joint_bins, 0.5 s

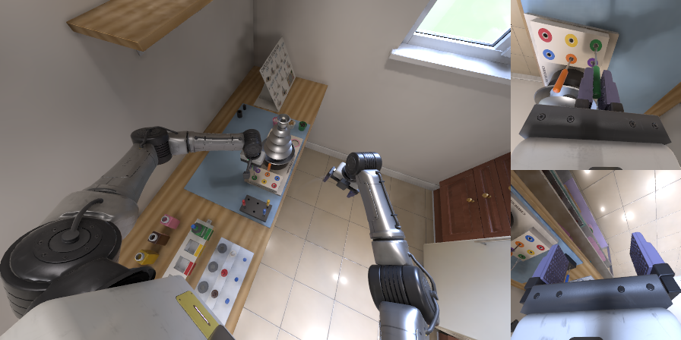R joints 58 5 -58 57 49 -93 41, 628 -45 1031, 0 0 -100, 0 -100 0, 94. L joints 48 49 -69 95 63 -79 59, 499 295 978, 1 -3 -100, -27 96 -3, 12. Torso joints 612. Base. Camera 209 41 1663, 36 30 -88, 64 -77 0

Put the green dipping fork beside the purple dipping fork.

128 128 128 128 128 128 128 255 120 122 126 113 122 140 122 0 128 128 128 128
